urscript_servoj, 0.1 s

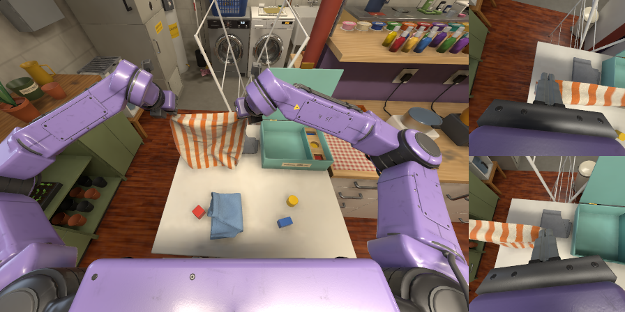R joints 89 33 107 112 26 105 27, 547 -37 301, 62 16 -77, 25 -97 1, 2. L joints 90 58 107 114 37 100 21, 570 217 294, 59 -3 -81, -5 -100 0, 2. Torso joints 809. Base. Head 0 55. Camera 122 0 654, 57 0 -82, 0 -100 0
servoj([1.5464, 0.5741, 1.8749, 1.9481, 0.4577, 1.8408, 0.4695]) # right
rq_move(250) # right
servoj([1.5655, 1.0094, 1.8653, 1.9887, 0.6493, 1.7482, 0.3633]) # left
rq_move(250) # left
set_torso([0.809])
set_base([0.000, 0.000, 0.0000])
set_head([-0.0010, 0.9595])

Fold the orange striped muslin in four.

servoj([1.5973, 0.5725, 1.8906, 1.9617, 0.4515, 1.8774, 0.4845]) # right
rq_move(253) # right
servoj([1.6115, 1.0405, 1.8918, 2.0436, 0.6438, 1.7623, 0.3770]) # left
rq_move(253) # left
set_torso([0.808])
set_base([0.000, 0.000, -0.0004])
set_head([0.0013, 0.9591])
